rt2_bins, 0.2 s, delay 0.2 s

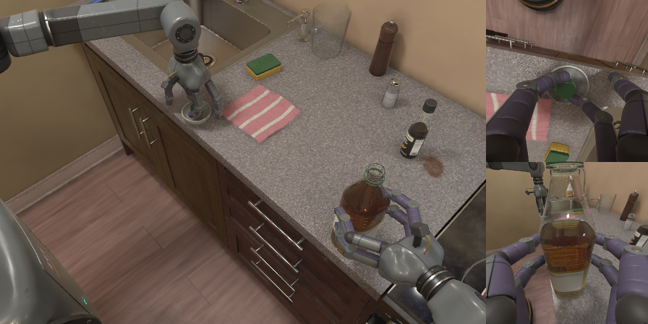R 616 -205 141, 32 92 -25, 95 -33 0, 83, tips 22 -51 176, 22 51 176, -22 51 176, -22 -51 176. L 624 347 43, 0 0 -100, -14 99 0, 68, tips 22 83 176, 22 -4 174, -22 -64 180, -22 10 174. Camera 169 -359 850, 41 46 -79, 72 -69 -3

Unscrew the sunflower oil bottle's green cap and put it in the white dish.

0 128 128 128 128 128 128 115 128 128 128 128 128 128 128 128 128 128 128 128 128 128 128 128 128 128 148 128 123 128 128 121 130 128 126 127 127 136 130
